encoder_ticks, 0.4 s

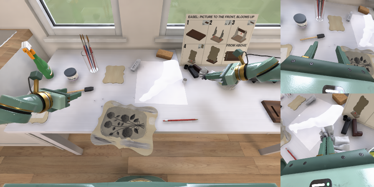R joints 106 57 -138 79 -10 29 -101, 586 -346 125, 49 55 -67, 74 -67 -1, 2. L joints 96 78 -123 131 20 -46 -86, 465 295 151, 74 -20 -64, -26 -97 0, 60. Torso joints 318. Base. Head 0 54. Camera 147 0 584, 59 0 -81, 0 -100 0
3252,2697,478,2951,1932,2380,896,2,3143,2935,645,3541,2276,1528,1064,60,318,0,0,2048,2047,2663

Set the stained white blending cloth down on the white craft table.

3073,2645,634,2770,1895,2457,847,0,3142,2935,645,3541,2273,1527,1066,60,318,0,0,2048,2046,2662
